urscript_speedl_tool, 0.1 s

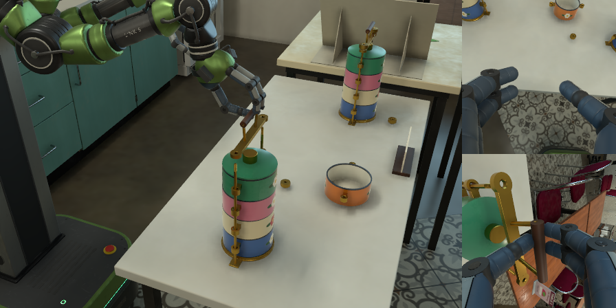R 43 490 912, 69 65 -32, 60 -76 -25, 8, tips 0 -13 144, 12 12 145, -12 12 145. L -108 546 1395, 68 67 -29, -40 0 -92, 46, tips 0 32 145, 12 -31 146, -12 -31 146. Base. Camera 842, 0 55 84, 100 0 0

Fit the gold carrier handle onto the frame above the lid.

speedl(in_tool([-0.001, -0.010, 0.015, 0.00, 0.00, 0.00]), a=5) # right
rq_move(255) # right
set_thumb([0.000, 0.000, 0.000]) # right
set_index([0.000, 0.000, 0.000]) # right
set_middle([0.000, 0.000, 0.000]) # right
speedl(in_tool([0.000, 0.000, 0.000, 0.00, 0.00, 0.00]), a=5) # left
rq_move(162) # left
set_thumb([0.000, 0.000, 0.000]) # left
set_index([0.000, 0.000, 0.000]) # left
set_middle([0.000, 0.000, 0.000]) # left
set_base([0.000, 0.000, 0.00])
